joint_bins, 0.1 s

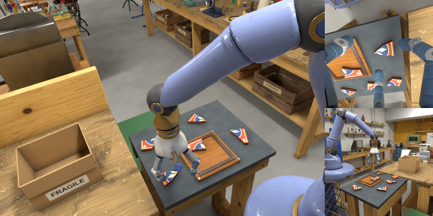R joints -33 18 9 114 -3 49 -2, 359 259 118, -2 -1 -100, 70 72 -2, 77, tips 0 -53 147, 38 22 145, -38 22 145. Torso joints 528. Base. Camera -45 410 693, 74 -26 -63, -42 -90 -12

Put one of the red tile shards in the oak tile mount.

129 139 125 124 129 121 137 106 128 130 128 125 126 125 131 126 125 128 128 128 128
